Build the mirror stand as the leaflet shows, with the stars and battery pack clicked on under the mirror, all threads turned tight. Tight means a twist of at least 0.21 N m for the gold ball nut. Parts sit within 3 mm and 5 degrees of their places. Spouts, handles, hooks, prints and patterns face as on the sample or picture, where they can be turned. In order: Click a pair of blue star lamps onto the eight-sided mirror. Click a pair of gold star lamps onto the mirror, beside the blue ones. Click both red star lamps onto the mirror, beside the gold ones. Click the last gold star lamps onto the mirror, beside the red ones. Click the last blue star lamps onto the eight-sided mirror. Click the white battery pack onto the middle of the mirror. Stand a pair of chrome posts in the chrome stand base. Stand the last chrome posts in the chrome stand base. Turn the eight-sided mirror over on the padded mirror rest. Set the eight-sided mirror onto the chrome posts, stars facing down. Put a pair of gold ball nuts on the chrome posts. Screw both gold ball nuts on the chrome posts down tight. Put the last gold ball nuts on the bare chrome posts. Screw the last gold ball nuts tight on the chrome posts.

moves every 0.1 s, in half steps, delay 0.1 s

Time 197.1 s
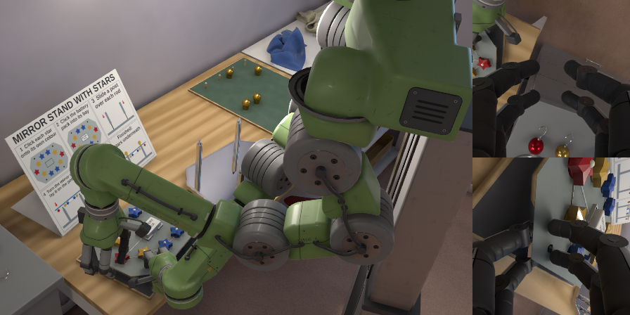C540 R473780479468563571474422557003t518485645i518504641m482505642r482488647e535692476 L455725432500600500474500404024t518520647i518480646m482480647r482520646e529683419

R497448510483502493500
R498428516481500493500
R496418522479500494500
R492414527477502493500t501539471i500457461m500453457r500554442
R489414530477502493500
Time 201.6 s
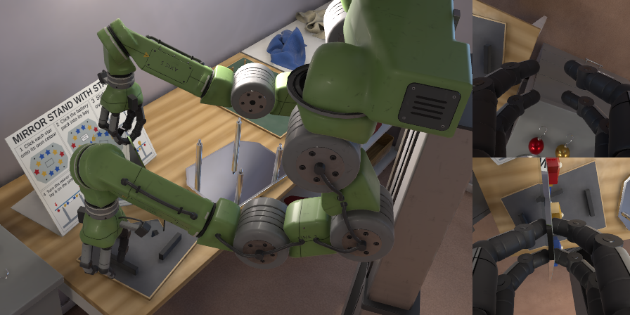C540 R450713519500600500577500564000t518491643i518504644m482505645r482492644e525671514 L455725433500600500474500404024t518520647i518480646m482480647r482520646e529682419

R501492496495560509500
R497492495494558513500
R492494491493556517500 L504498499
R486496490494552521500
R484494489496544520500
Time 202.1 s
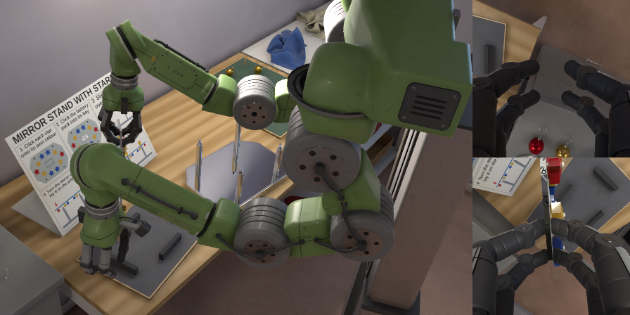C540 R448713518489599499598511515000t518491643i518504644m482505645r482492644e526679514 L456725433500600500474500404024t518520647i518480646m482480647r482520646e529682419

R486492490498536516500
R490492493497524512500
R495494495498514508500
hold
R504492499499502504500
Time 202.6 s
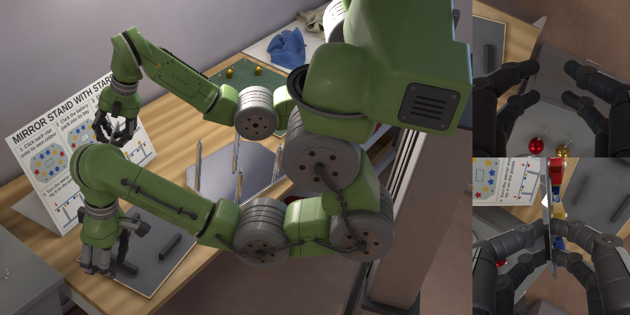C540 R444713516478598502597522491000t518490643i518504644m482505645r482492644e528685513 L455725432500600500474500404024t518520647i518480646m482480647r482520646e529683419

R504492501
hold
hold
Ri500455453m500452447r500551446
R502496501
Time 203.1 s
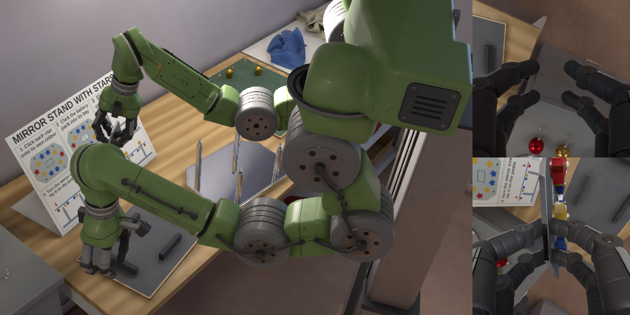C540 R444713516478597502597522490000t518490643i518504643m482505644r482492644e528685513 L455725433500600500474500404024t518520647i518480646m482480647r482520646e529683419

R498500499
R496508499
R498518499
R500524500
R502526501
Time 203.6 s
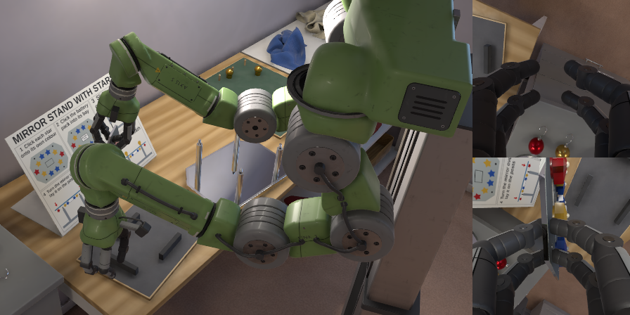C540 R443717516478597502597522490000t518490643i518504643m482505644r482492644e527687513 L455725432500600500474500404024t518520647i518480646m482480647r482520646e529683419

R504522499
R504514499
R504506499
hold
hold
